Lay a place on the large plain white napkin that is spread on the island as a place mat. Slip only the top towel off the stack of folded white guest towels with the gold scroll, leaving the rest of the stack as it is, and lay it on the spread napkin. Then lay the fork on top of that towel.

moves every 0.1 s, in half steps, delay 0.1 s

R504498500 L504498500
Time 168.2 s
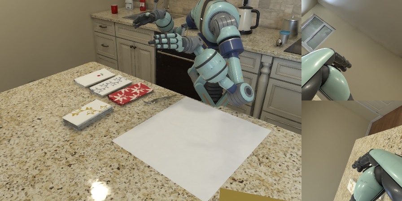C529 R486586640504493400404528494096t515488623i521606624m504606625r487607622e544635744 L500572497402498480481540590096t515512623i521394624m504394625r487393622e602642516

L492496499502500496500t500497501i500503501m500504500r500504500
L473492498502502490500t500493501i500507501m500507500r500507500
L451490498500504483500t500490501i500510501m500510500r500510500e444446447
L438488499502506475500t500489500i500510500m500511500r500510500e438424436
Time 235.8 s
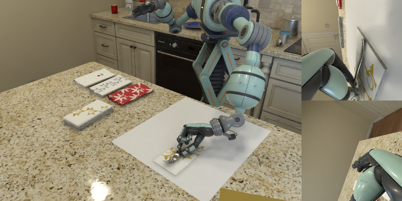C529 R486570640504493400404528494096t515488623i521606624m504606625r487607622e544619744 L523655434438555443572511432000t515463624i517445626m507456565r490457558e596568490

hold
hold
hold
hold
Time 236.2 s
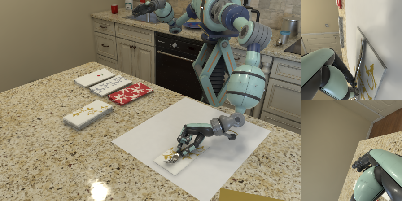C529 R486570640504493400404528494096t515488623i521606624m504606625r487607622e544619744 L523655434438555443572511432000t515463624i517445626m507456565r490457558e596568489

Lt501496499i500503499
L503498503t501500500i500501500
Lt500501500i500499500
hold
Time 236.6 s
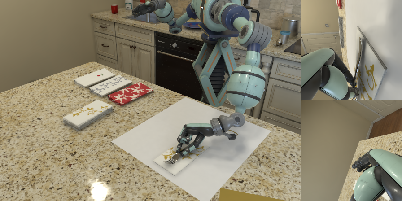C529 R486570640504493400404528494096t515488623i521606624m504606625r487607622e544619744 L523655434438555443572511432000t516463625i516444626m507456565r490457558e596568489

L504500502t499501500i500499500
Li500499500
Lt500505500i500494500m500500501r500500501
Lt500508500i499491500m500500502r500502504
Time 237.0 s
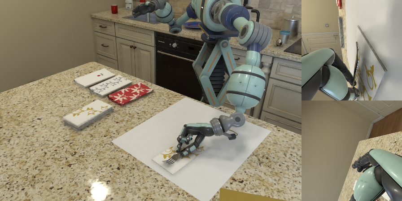C529 R486570640504493400404528494096t515488623i521606624m504606625r487607622e544619744 L523655434438555443572511432000t515465625i517443626m507456565r490457558e596568490

Lt500511500i499489500r500502506
Lt500511500i499489500m500502505r500502506
Lt500511500i499489500
Lt500511500i499489500m500501504r500500502
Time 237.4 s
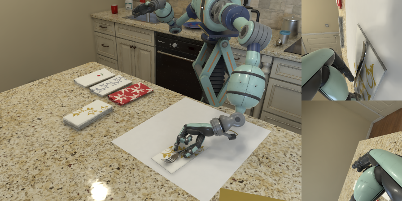C529 R486570640504493400404528494096t515488623i521606624m504606625r487607622e544619744 L523655434438555443572511432018t515477625i516430626m507457569r490460564e596568490

Lt500507500m500499504r500500501
Lr500500501
hold
hold
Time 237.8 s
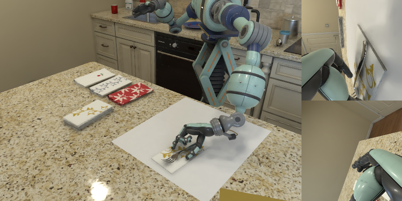C529 R486570640504493400404528494096t515488623i521606624m504606625r487607622e544619744 L523655434438555443572511432031t515485625i515421626m507457574r490460566e596568490

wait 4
L504498502
hold
L503490503
L503478503501500498500
L505458504
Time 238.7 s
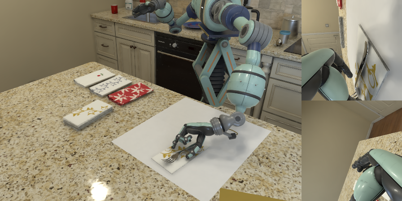C529 R486570640504493400404528494096t515488623i521606624m504606625r487607622e544619744 L523654434439555443572511432031t515485625i515421626m507457574r490460566e597567489

L507442509501500498500
L513430522503502497500
L519420538505502498500
L525420549505502498500e540426518
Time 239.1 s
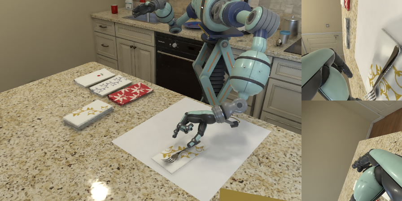C529 R486570640504493400404528494096t515488623i521606624m504606625r487607622e544619744 L525642437440557444573510432032t515486625i515421626m507457574r490460566e601556490

L528426554504502495500
L528438554504502495500
L525446549
L522454541503502499500
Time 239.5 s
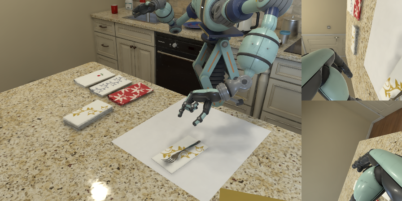C529 R486570641504493400404528494096t515488623i521606624m504606625r487607622e544619744 L530627448441560446573510432032t515486625i515421626m507457574r490460566e611539496

L519462534503500499500
L514474525503500499500
hold
hold
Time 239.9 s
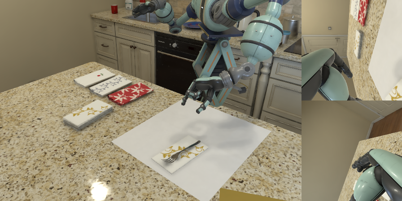C529 R486570641504493400404528494096t515488623i521606624m504606625r487607622e544619744 L533620455442561447573510432032t515486625i515421626m507457574r490460566e615529501

hold
L503500499
hold
hold
hold
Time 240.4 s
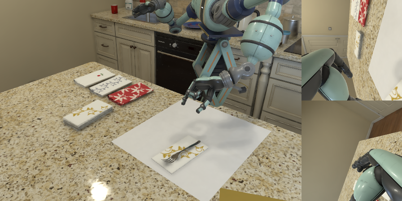C529 R486570640504493400404528494096t515488623i521606624m504606625r487607622e544619744 L533620455441561447572510432032t515486625i515421626m507457574r490460566e615529501

hold
hold
hold
hold
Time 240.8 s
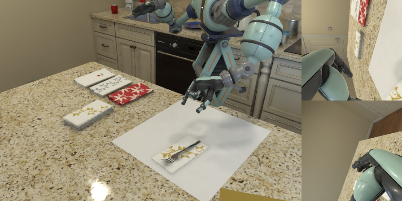C529 R486570640504493400404528494096t515488623i521606624m504606625r487607622e544619744 L533620455441561447572510432032t515486625i515421626m507457574r490460566e615529501

hold
hold
hold
hold
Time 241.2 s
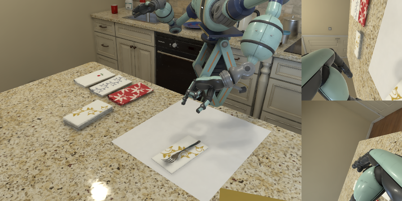C529 R486570640504493400404528494096t515488623i521606624m504606625r487607622e544619744 L533620455441561447573510432032t515486625i515421626m507457574r490460566e615529501

done
